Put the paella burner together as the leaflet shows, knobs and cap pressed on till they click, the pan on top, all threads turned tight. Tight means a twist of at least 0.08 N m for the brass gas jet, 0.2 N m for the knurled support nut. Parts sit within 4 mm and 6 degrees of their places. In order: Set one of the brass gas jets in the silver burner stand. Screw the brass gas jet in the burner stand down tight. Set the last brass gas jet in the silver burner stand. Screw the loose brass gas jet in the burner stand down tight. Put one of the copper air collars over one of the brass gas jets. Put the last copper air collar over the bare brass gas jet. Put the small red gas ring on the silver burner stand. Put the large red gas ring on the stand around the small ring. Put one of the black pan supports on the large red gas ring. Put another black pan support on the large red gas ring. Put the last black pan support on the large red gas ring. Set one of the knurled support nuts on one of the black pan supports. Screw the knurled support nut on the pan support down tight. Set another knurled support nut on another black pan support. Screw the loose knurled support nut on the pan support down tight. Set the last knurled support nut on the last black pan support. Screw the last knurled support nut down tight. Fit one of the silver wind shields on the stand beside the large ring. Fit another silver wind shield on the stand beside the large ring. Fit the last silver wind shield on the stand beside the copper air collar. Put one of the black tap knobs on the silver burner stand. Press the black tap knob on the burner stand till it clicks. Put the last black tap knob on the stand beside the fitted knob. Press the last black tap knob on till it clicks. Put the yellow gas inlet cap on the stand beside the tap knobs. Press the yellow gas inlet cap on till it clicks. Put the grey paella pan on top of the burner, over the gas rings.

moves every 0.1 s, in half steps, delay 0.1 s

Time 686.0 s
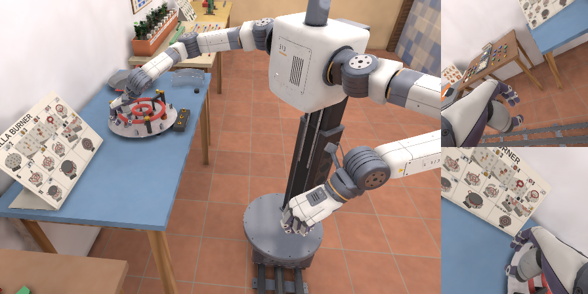C539 R395663499500600499402500518036t515521625i524573625m507572625r490540566l479539560e464605566 L549647358500600501598500519025t515473624i524433626m507433626r490460566l479460560e652580375

hold
Re499504502 Le502508501
R500498500 L500498500
Re499512502 Le505518504
Re499516502 Le505522504
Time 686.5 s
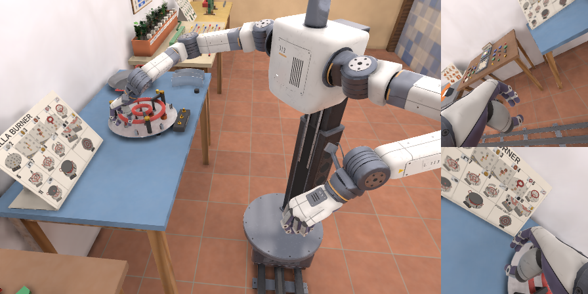C539 R395663499500600499402500518036t515521625i524573625m507572625r490540566l479539560e464606566 L549646358500600501598500519025t515473624i524433626m507433626r490460566l479460560e652582375

Re498520503 Le505530504
Re498518503 Le505530504
Re498522503 Le505534504
R500498500e499524502 Le503536502
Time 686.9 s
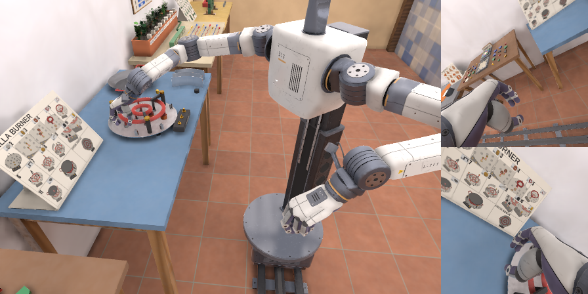C539 R395663499500600499402500518036t515521625i524573625m507572625r490540566l479539560e464610566 L549647358500600501598500519025t515473624i524433626m507433626r490460566l479460560e653588376

Re499526502 Le503540502
Re497524500 Le502540501
Re497526500 L500500500e502544501
Re497528500 Le500544500
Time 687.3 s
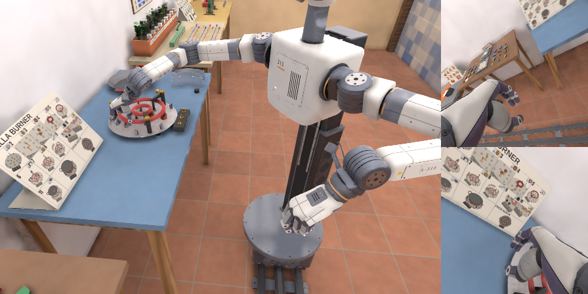C539 R395663499500600499402500518036t515521625i524573625m507572625r490540566l479539560e464616567 L549647358500600501598500519025t515473624i524433626m507433626r490460566l479460560e654596376

Re497528500 Le498546499
Re498530499 Le497550498
Re498526499 Le497544498
Re497524498 Le497540498
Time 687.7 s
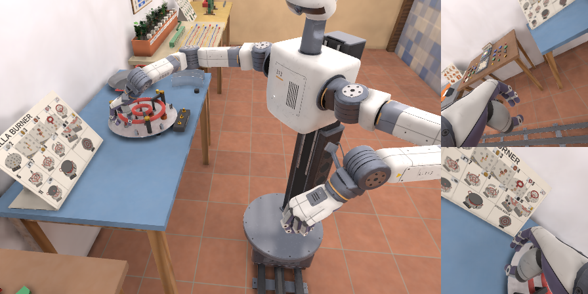C539 R395663499500600499402500518036t515521625i524573625m507572625r490540566l479539560e463621567 L549646358499600501598500519025t515473624i524433626m507433626r490460566l479460560e653606376

Re497528498 Le494544495
Re497530498 Le492552494
Re498530496 Le490554493
Re496530495 L500500500e489552492
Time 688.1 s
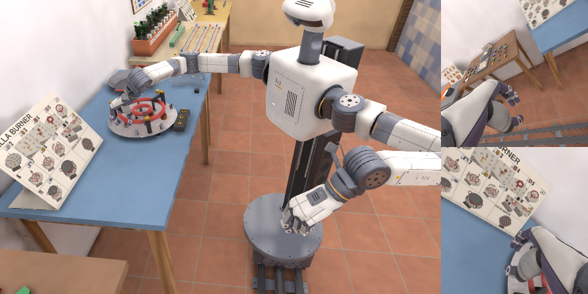C539 R395663499500600499402500518036t515521625i524573625m507572625r490540566l479539560e463627566 L549646358500600501598500519025t515473624i524433626m507433626r490460566l479460560e652616375

Re496530495 Le487552490
R500500500e496526495 Le487546490
Re498520496 Le489538492
Le490526493
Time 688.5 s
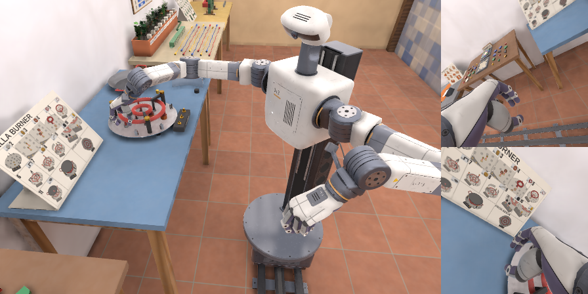C539 R395663499500600499402500518036t515521625i524573625m507572625r490540566l479539560e462632565 L549646358500600501598500519025t515473624i524433626m507433626r490460566l479460560e649625373

Re500514497 L500502500e492524494
R500502500 Le494520495
hold
Le495510496
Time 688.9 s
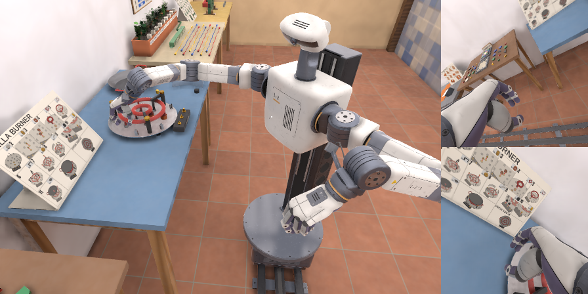C539 R395663499500600499402500518036t515521625i524573625m507572625r490540566l479539560e462635565 L549647358500600501598500519025t515473624i524433626m507433626r490460566l479460560e648629372

hold
hold
hold
hold
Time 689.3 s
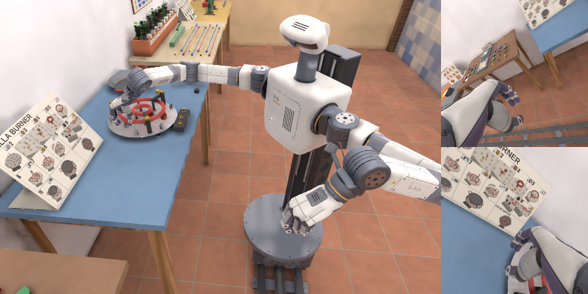C539 R395663499500600499402500518036t515521625i524573625m507572625r490540566l479539560e462635565 L549647358500600501598500519025t515473624i524433626m507433626r490460566l479460560e648630372

R507502533500508500500t500506500i500496500m500495500
R516502568502516501500
R523500598500522503500t500506500i500496500m500495500
R529500607500524503500t500504500i500496500m500496500
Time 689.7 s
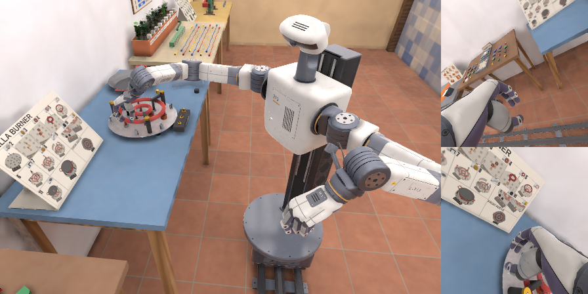C539 R398663510499600500404499527026t515527625i524569625m507567625r490540566l479539560e465636573 L549647358500600501598500519025t515473624i524433626m507433626r490460566l479460560e648630372

R530500613500528500500i500496500
R528500612500528500500t500503499i500499500
R528500612502526501500t501513496i499495499m499494498r500500498l500500498
R528500612502526501500t499500500i500498500m500499500r500500501l500499500
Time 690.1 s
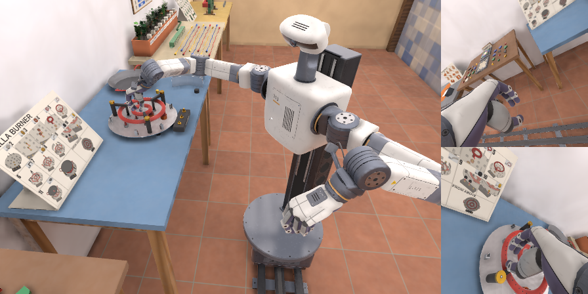C539 R405663536497600500411498546012t516536623i523564625m506562624r490540565l479539559e474636589 L549647358500600501598500519025t515473624i524433626m507433626r490460566l479460560e648630372

R530500613502526501500t499497501m500501500r500500501
R528500612502526501500t499493502i501501501r500500501l500500501
R530500613502528501500
R530500613503528500500
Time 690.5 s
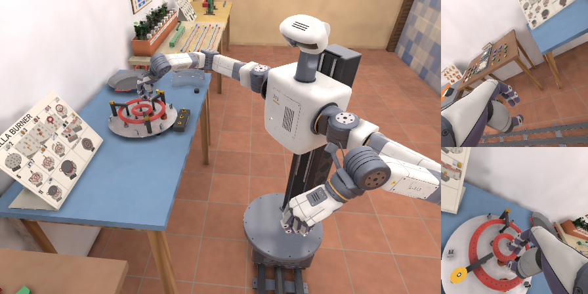C539 R412663559496600502422496563020t515530625i524564626m506565625r490540566l479539560e486634602 L549647358500600501598500519025t515473624i524433626m507433626r490460566l479460560e648630372

R528500612503526500500
R527500613502526501500
R526500611502526501500
R528500612502528501500
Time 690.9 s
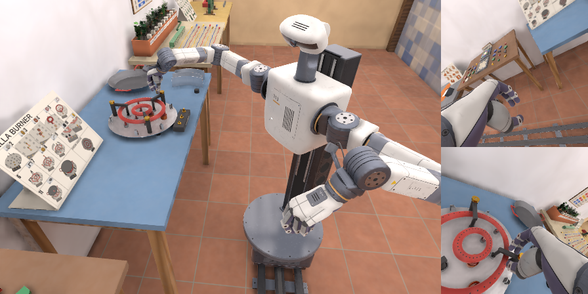C539 R417663579496600503433495574020t515529625i524564626m506565625r490540566l479539560e498632612 L549647358500600501598500519025t515473624i524433626m507433626r490460566l479460560e648630372

R530500613502528501500e556494535
R530500613502526501500
R528500612503526500500
R528500612504526501500
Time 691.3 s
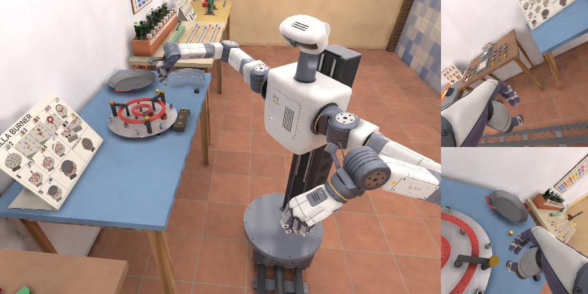C539 R423663602497600505449494586020t515529625i524564626m506565625r490540566l479539560e510630618 L549647358500600501598500519025t515473624i524433626m507433626r490460566l479460560e648630372

R528500612504528501500
R528498612502526501500
R528500612502526501500
R528500612503526500500
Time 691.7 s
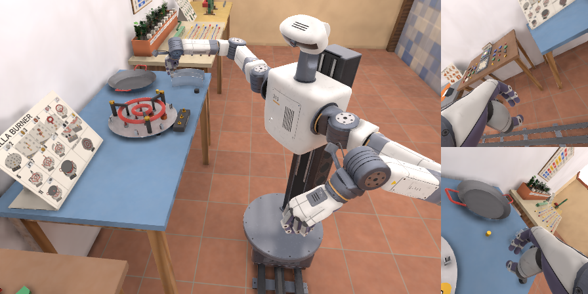C539 R430663628497600507468492594020t515529625i524564626m506565625r490540566l479539560e520629621 L549647358500600501598500519025t515473624i524433626m507433626r490460566l479460560e648630372

R526500611503528500500
R528500612503528500500e516502505
R528500612504526501500
R528500612504526501500
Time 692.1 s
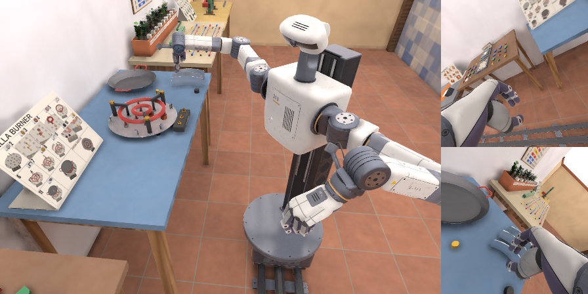C539 R436663648499600509484491598020t515529625i524564626m506565625r490540566l479539560e523628622 L549647358500600501598500519025t515473624i524433626m507433626r490460566l479460560e648630372

R528504615504528501500
R528510609503526500500
R524530604503524500500
R521548589502522501500
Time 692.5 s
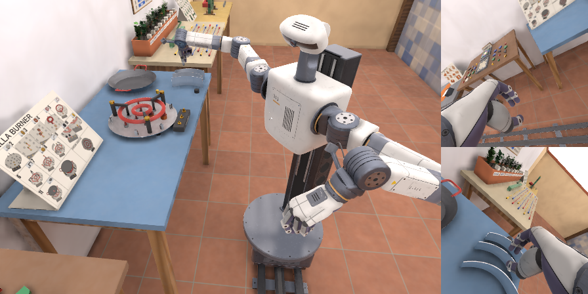C539 R442666670501599510502490599020t515529625i524564626m506565625r490540566l479539560e522628622 L549647358500600501598500519025t515473624i524433626m507433626r490460566l479460560e648630372

R514560561502516501500
R509560532
R503540510503502500500
hold
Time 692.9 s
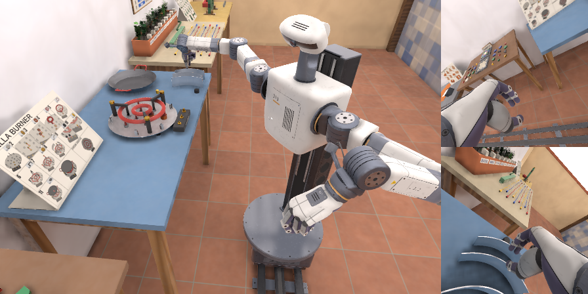C539 R444677679501599511510489599020t515529625i524564626m506565625r490540566l479539560e521629622 L549647358500600501598500519025t515473624i524433626m507433626r490460566l479460560e648630372

hold
hold
hold
R498518499
R500534497499500502500
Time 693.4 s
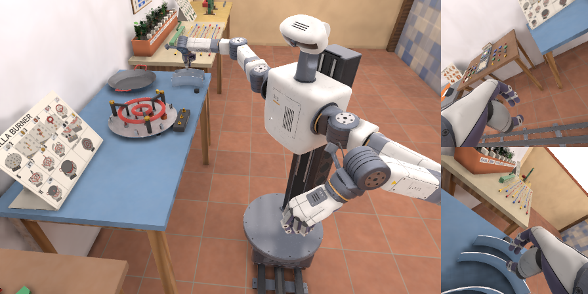C539 R444678679501599512510488599020t515529625i524564626m506565625r490540566l479539560e521629621 L549647358500600501598500519025t515473624i524433626m507433626r490460566l479460560e648630372

R500544497
R498542499
R498536499
R500526500
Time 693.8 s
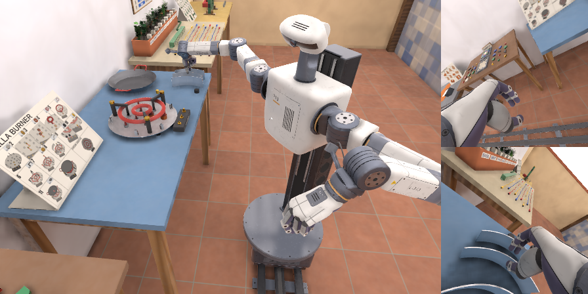C539 R444686679501599511510489599020t515529625i524564626m506565625r490540566l479539560e520630621 L549647358500600501598500519025t515473624i524433626m507433626r490460566l479460560e648630372

R500514500
hold
hold
hold
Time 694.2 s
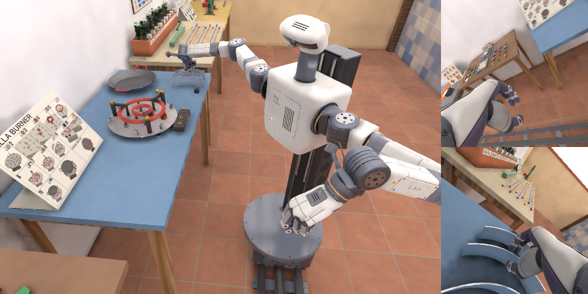C539 R444688679501599511510489599020t515529625i524564626m506565625r490540566l479539560e520630621 L549647358500600501598500519025t515473624i524433626m507433626r490460566l479460560e648630372

Rt500507500i500494500m500496500
hold
Ri500494500m500495501
Rt500506499i500493499m500495500
Rt500505500i500494500m500495500
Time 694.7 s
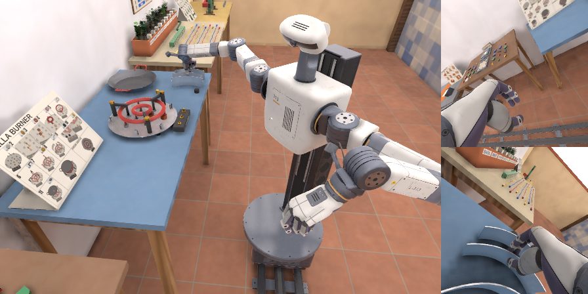C539 R444688679501599511510489599006t515537625i524557626m506559626r490540566l479539560e520630621 L549647358500600501598500519025t515473624i524433626m507433626r490460566l479460560e648630372

Ri500494500m500494500
Rt500504500i499496500m500495500
Rt500500499i499499500m500495500
Rt501508497i499496498m500498498r500500499l500500499
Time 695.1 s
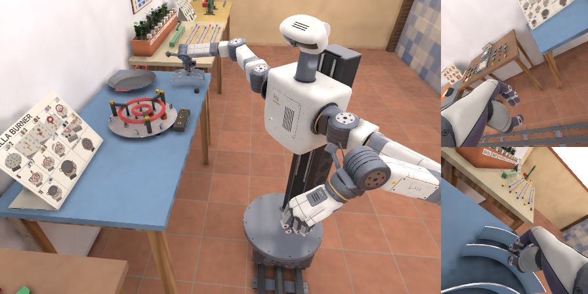C539 R444688679501599511510489599000t515539625i524553626m506553626r490540566l479539560e520630621 L549647358500600501598500519025t515473624i524433626m507433626r490460566l479460560e648630372

Rt502515495i498493497m499496497r500500497l500500497
Rt502520493i498491496m499494496l501500497
Rt502518493r500500497
Rm500493496r500500497l501501497
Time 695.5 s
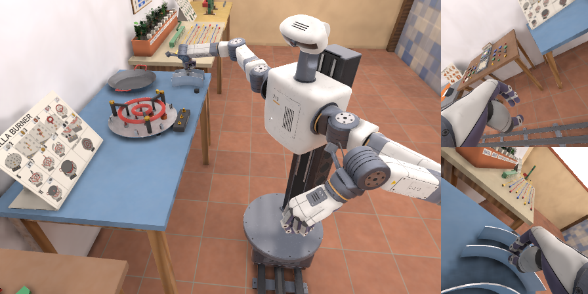C539 R444688679501599511510489599000t515542624i524553626m506554625r490540563l479539557e520630621 L549647358500600501598500519025t515473624i524433626m507433626r490460566l479460560e648630372

hold
Rr500500497
Rt502516494r500500497l500500498
hold
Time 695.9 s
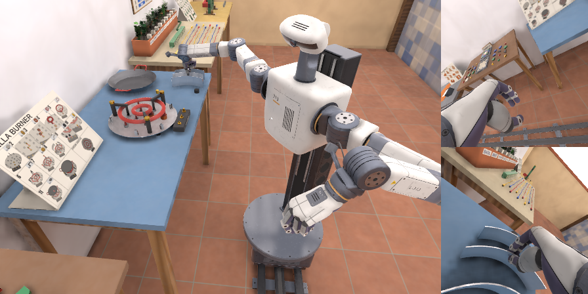C539 R444688679501599511510489599000t515542624i524553626m507554625r490540560l479540554e520630621 L549647358500600501598500519025t515473624i524433626m507433626r490460566l479460560e648630372

R500494500r500501497l500500498
R500472500
R500442497500498500500
R497414490500494500500r499501499l500501499e512498504
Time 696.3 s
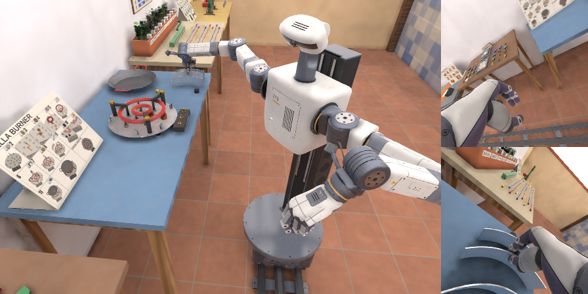C539 R444682679501599511509489599000t515542624i524552626m507554625r490541557l479540552e521629621 L549647358500600501598500519025t515473624i524433626m507433626r490460566l479460560e648630372

R491402478500490500500
R481410455500480500500
R472428434500468500500r500502499l500501499
R468450423500462500500
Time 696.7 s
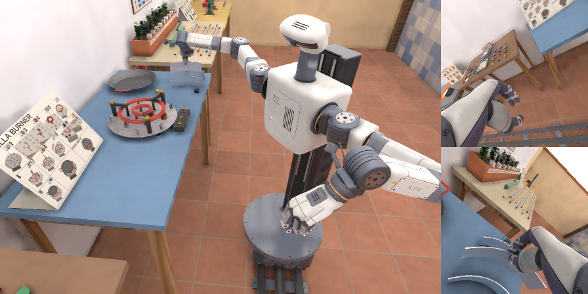C539 R440665670499599511496489599000t515542624i524552626m507554625r490542556l478541551e523628622 L549647358500600501598500519025t515473624i524433626m507433626r490460566l479460560e648630372

R467468422500462500500
R465482421500462500500
R463490419500462500500
R463492419498460499500
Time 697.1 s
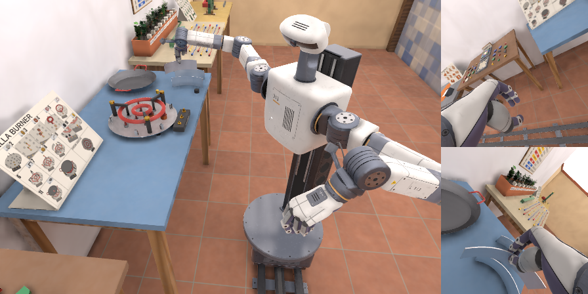C539 R433660654496599511469488594000t515542624i524552626m507554625r490543556l478542551e525628623 L549647358500600501598500519025t515473624i524433626m507433626r490460566l479460560e648630372

R465494421498460499500
R465494421500460500500
R466494419499462502500
R465494421499462502500
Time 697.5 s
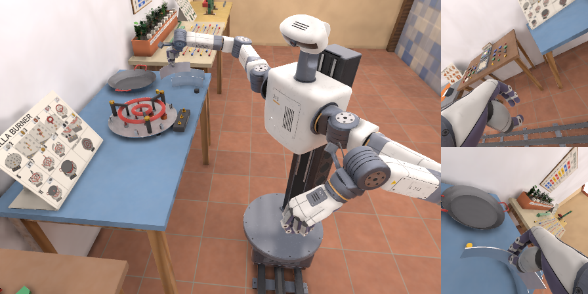C539 R425659638494599510444488582000t515542624i524552626m507554625r490543556l478542551e524628622 L549647358500600501598500519025t515473624i524433626m507433626r490460566l479460560e648630372

R465494421498462499500e481508495
R465494421498460499500e481512495
R463492419500460500500
R465494421500460500500
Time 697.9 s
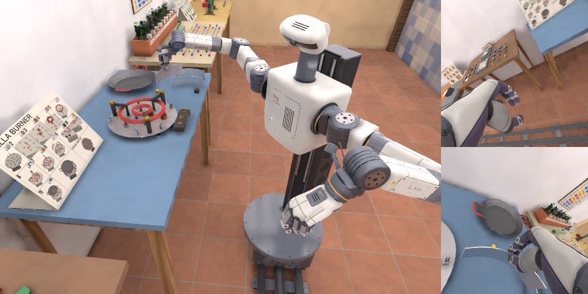C539 R418657622492599507424489564000t515542624i524552626m507554625r490543556l478542551e520629621 L549647358500600501598500519025t515473624i524433626m507433626r490460566l479460560e648630372

R467494422500462500500
R466494419497462500500
R465494421499462502500
R465494421500462500500
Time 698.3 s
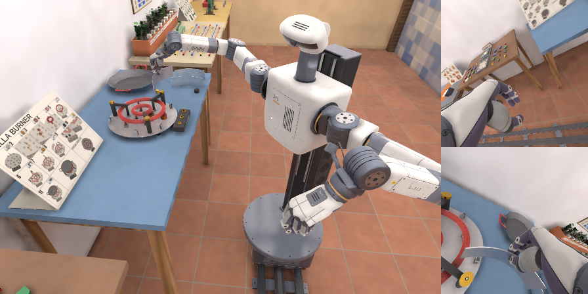C539 R410656606490599504410489541000t515542624i524552626m507554625r490543556l478542551e514630620 L549647358500600501598500519025t515473624i524433626m507433626r490460566l479460560e648630372

R465492421500462500500
R465492421500462500500
R465494421500460500500
R464494422500460500500
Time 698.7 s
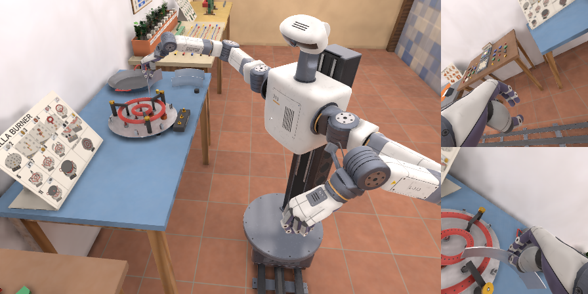C539 R402655587489599502401489511000t515542624i524552626m507554625r490543556l478542551e506631616 L549647358500600501598500519025t515473624i524433626m507433626r490460566l479460560e648630372

R465494423498462499500
R465494421498462499500
R465494421499462502500
R463492419499462502500t503517493
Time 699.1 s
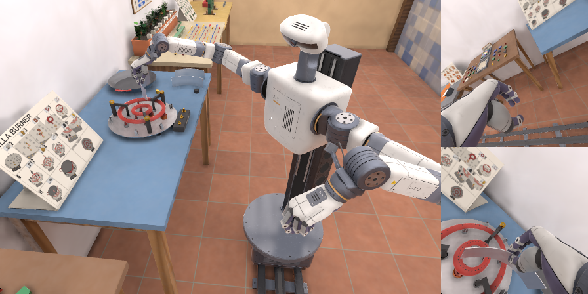C539 R395654573490599499401490487000t515542624i524552626m507554625r490543556l478542551e496632610 L549647358500600501598500519025t515473624i524433626m507433626r490460566l479460560e648630372

R465492421500462500500
R465494421500462500500
R465494421499462502500
R465494421499462502500e447498447 Le499500502
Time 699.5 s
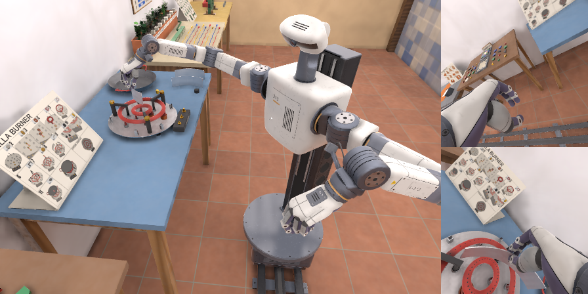C539 R387652555490599495410489459000t515542624i524552626m507554625r490543556l478542551e485633601 L549647358500600501598500519025t515473624i524433626m507433626r490460566l479460560e648630372

R465494421500460500500e448494440
R463498419500460500500
R465508421500462500500
R465526421500462500500
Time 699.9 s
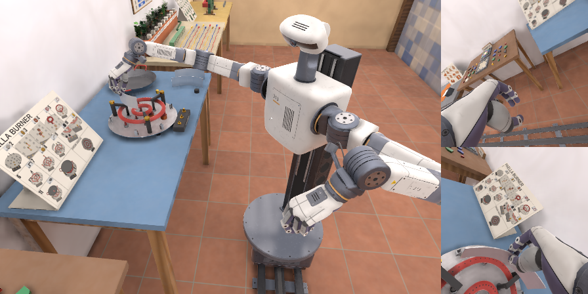C539 R380652540492599493422490438000t515542624i524552626m507554625r490543556l478542551e473633588 L549647358500600501598500519025t515473624i524433626m507433626r490460566l479460560e648630372

R466542426500464500500
R473568439502472501500
R482584461500482503500
R492578484499490502500
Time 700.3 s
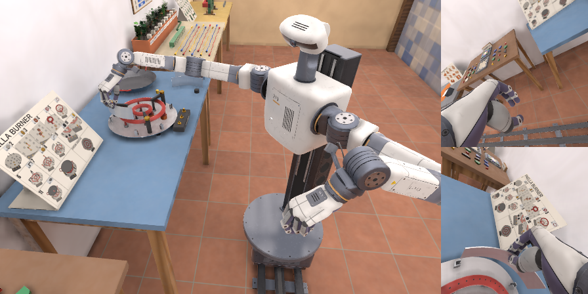C539 R374665528493599492437490423000t515542624i524552626m507554625r490543556l478542551e466637576 L549647358500600501598500519025t515473624i524433626m507433626r490460566l479460560e648630372

R498558496
R500528500500500500500
R500510500
hold
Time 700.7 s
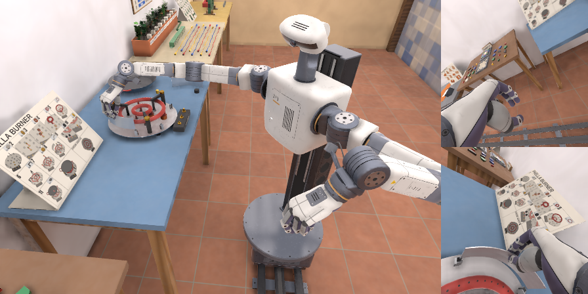C539 R374673527493599492438489422000t515542624i524552626m507554625r490543556l478542551e466640576 L549647358500600501598500519025t515473624i524433626m507433626r490460566l479460560e648630372

hold
hold
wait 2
R502502501502502497500
R503506502505502494500
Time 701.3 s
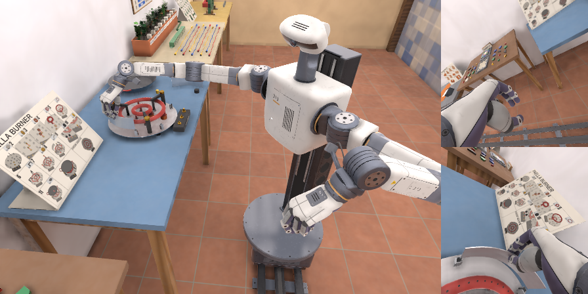C539 R374673528494600492438490423000t515542624i524552626m507554625r490543556l478542551e466640576 L549647358500600501598500519025t515473624i524433626m507433626r490460566l479460560e648630372

R502510501
R500510500
R500508500
R500506500
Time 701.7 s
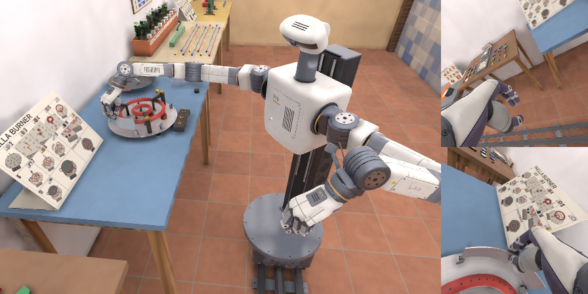C539 R374675528496600494437493423000t515542624i524552626m507554625r490543556l478542551e466640575 L549647358500600501598500519025t515473624i524433626m507433626r490460566l479460560e648630372

R500508500
R500510500
R501510498
R500508500
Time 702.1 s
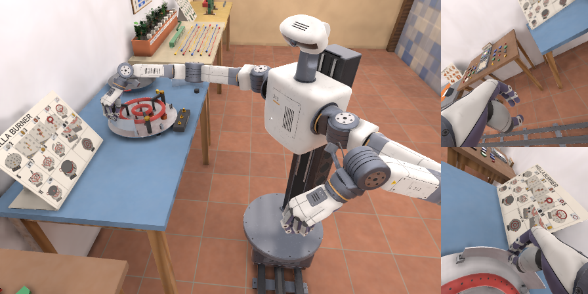C539 R374676528496600494437493423000t515542624i524552626m507554625r490543556l478542551e466641575 L549647358500600501598500519025t515473624i524433626m507433626r490460566l479460560e648630372

R500508500
R500510500
R501512498
R500512500
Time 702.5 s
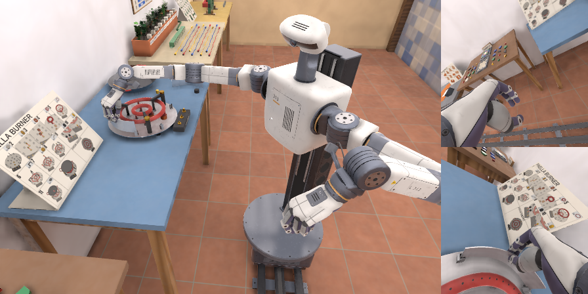C539 R374679528496600494437493423000t515542624i524552626m507554625r490543556l478542551e466642575 L549647358500600501598500519025t515473624i524433626m507433626r490460566l479460560e648630372

R502510501
R500510500
R500510500
R500510500
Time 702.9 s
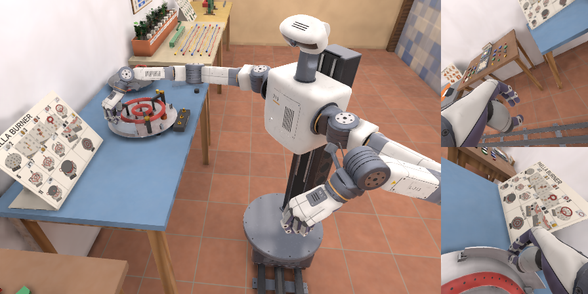C539 R374681528496600494437493423000t515542624i524552626m507554625r490543556l478542551e466643575 L549647358500600501598500519025t515473624i524433626m507433626r490460566l479460560e648630372

hold
hold
hold
hold
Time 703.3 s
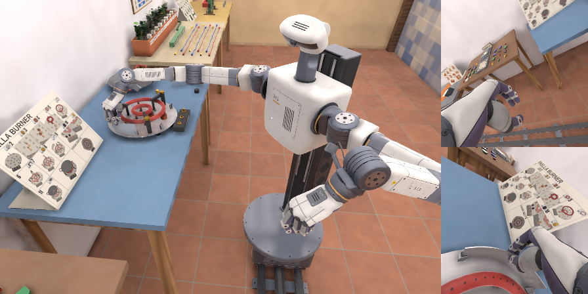C539 R374682528496600494437493423000t515542624i524552626m507554625r490543556l478542551e466643575 L549647358500600501598500519025t515473624i524433626m507433626r490460566l479460560e648630372

hold
Rt502508497i499496498m499496498
Rt500499500i500499500m500499500
Rt500498500i500502500m500502500
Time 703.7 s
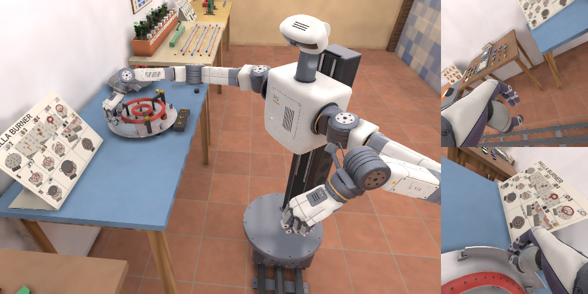C539 R374682528496600494437493423000t515541624i525553626m506554625r490543556l478542551e466643575 L549647358500600501598500519025t515473624i524433626m507433626r490460566l479460560e648630372

Rt500496500i500504500m500504500
Rt500492500i501510500m500509500r500499502l500499501
Rt500492500i500509500m500507500r500496504l501497503
R500500500i499506500m500504500r500499505l500499504
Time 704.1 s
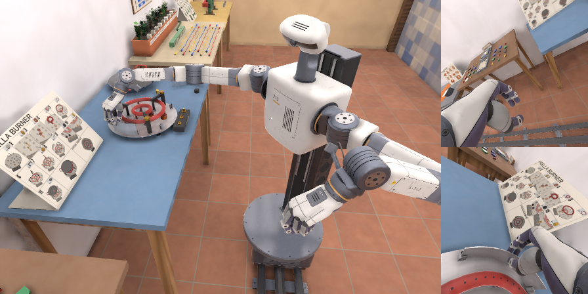C539 R374682528496600494437493423013t515533624i525561626m507562625r490542558l478541552e466643575 L549647358500600501598500519025t515473624i524433626m507433626r490460566l479460560e648630372

Rt500498500i499501500r500499503l501499503
Rr500501505l501499506
hold
hold
